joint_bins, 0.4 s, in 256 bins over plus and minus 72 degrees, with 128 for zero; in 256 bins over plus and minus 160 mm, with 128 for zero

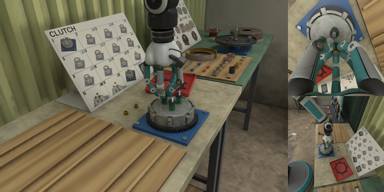R joints 2 40 102 0 38 1, 595 -21 99, 0 0 -100, 100 -4 0, 17, tips 0 -17 146, 17 -5 147, 10 13 147, -9 13 147, -15 -5 147. Torso joints 733. Camera 331 532 398, 46 -76 -45, -87 -49 -6

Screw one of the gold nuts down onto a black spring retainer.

128 128 128 129 127 159 0 128 129 128 128 128 128 127 128 128 128 127 128 128 128 128 128
